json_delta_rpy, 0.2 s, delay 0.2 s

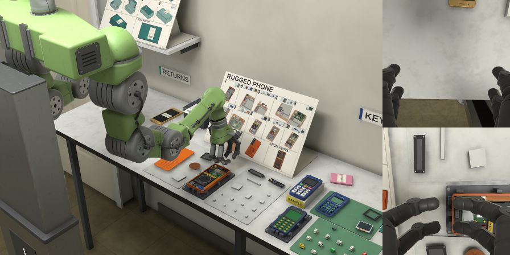R 575 -165 54, 9 -20 -98, -100 -1 -8, 16, tips 18 -16 131, 18 16 131, -18 16 130, -18 -16 131. L 531 357 164, 0 0 -100, 0 -100 0, 126, tips 18 74 147, 18 -74 147, -18 -74 147, -18 74 147. Base. Camera -617 -1088 1077, 63 59 -50, 66 -75 -3

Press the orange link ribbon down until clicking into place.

{"right": {"position": {"x": 1.9, "y": -0.2, "z": 0.0}, "rotation": {"roll": -0.1, "pitch": -0.1, "yaw": 0.3}, "grip": 0.13}}
